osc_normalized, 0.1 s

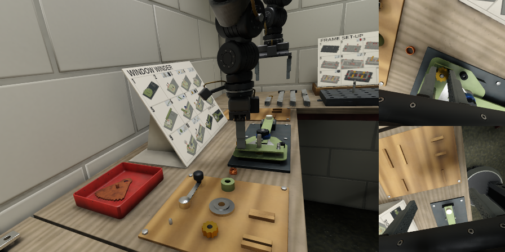R 484 -323 1033, 0 0 -100, -98 -20 0, 100. L 449 69 913, 0 0 -100, 38 -93 0, 22. Base. Camera 236 549 1126, 59 -75 -29, -80 -59 -11

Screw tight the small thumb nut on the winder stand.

[0.000, 0.000, 0.000, 0.000, 0.000, 0.000, -0.82, 0.000, 0.000, 0.000, 0.000, 0.000, 0.000, 0.99, 0.000, 0.000, 0.000]
